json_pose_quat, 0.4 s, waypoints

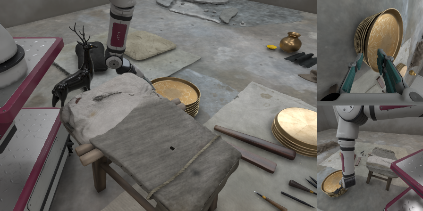R 705 461 176, 51 26 -82, 73 37 58, 38. Camera 720 -449 799, 4 78 -62, 100 -4 1
{"arm": {"position": [0.705, 0.461, 0.176], "rotation": [0.158, 0.500, 0.812, 0.257], "gripper": 0.038}}

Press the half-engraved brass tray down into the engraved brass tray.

{"arm": {"position": [0.712, 0.467, 0.169], "rotation": [0.151, 0.500, 0.817, 0.246], "gripper": 0.000}}
